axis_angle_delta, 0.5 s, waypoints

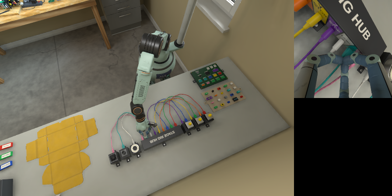R 502 -347 37, 50 -1 -87, 28 -94 17, 0, tips 0 -8 134, 6 3 131, -6 8 135. Base. Camera 705 -377 1019, -42 13 -90, 38 92 -4

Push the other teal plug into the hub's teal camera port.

position: 0.2 0.0 0.0; rotation: -0.09 -0.98 0.16 0.2; gripper: 1.3; thumb: 0.0 1.9 -1.6; index: -1.8 -1.1 -1.8; middle: 2.3 -1.7 -2.6
base: 0.0 0.0 0.0
